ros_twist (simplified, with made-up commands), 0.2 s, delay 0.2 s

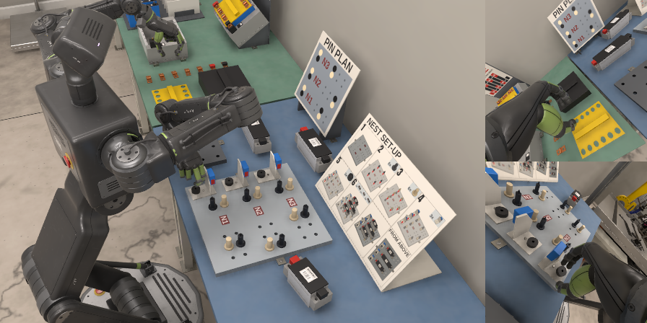R 271 -72 57, 1 0 -100, -4 -100 0, 34, tips 15 22 124, 24 71 126, 6 71 125, -10 41 66, -21 39 60. L 444 375 220, 0 -1 -100, -94 35 0, 34, tips 15 -23 124, 24 -72 125, 6 -71 125, -10 -40 66, -21 -39 59. Base. Camera -231 -1077 1174, 41 60 -69, 82 -57 0

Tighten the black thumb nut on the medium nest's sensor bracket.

right_twist: {linear: {x: -0.004, y: -0.018, z: 0.015}, angular: {x: -0.01, y: 0.01, z: 0.39}}
right_gripper: {position: 0.030}
right_thumb: {thumb_x: 0.000, thumb_y: 0.000, thumb_z: 0.000}
right_index: {index_x: 0.000, index_y: 0.000, index_z: 0.000}
right_middle: {middle_x: 0.000, middle_y: 0.000, middle_z: 0.000}
right_ring: {ring_x: 0.000, ring_y: 0.000, ring_z: 0.000}
right_little: {little_x: 0.000, little_y: 0.000, little_z: 0.000}
left_twist: {linear: {x: 0.000, y: 0.000, z: 0.000}, angular: {x: 0.00, y: 0.00, z: 0.00}}
left_gripper: {position: 0.034}
left_thumb: {thumb_x: 0.000, thumb_y: 0.000, thumb_z: 0.000}
left_index: {index_x: 0.000, index_y: 0.000, index_z: 0.000}
left_middle: {middle_x: 0.000, middle_y: 0.000, middle_z: 0.000}
left_ring: {ring_x: 0.000, ring_y: 0.000, ring_z: 0.000}
left_little: {little_x: 0.000, little_y: 0.000, little_z: 0.000}
cmd_vel: {linear: {x: 0.000, y: 0.000}, angular: {z: 0.00}}
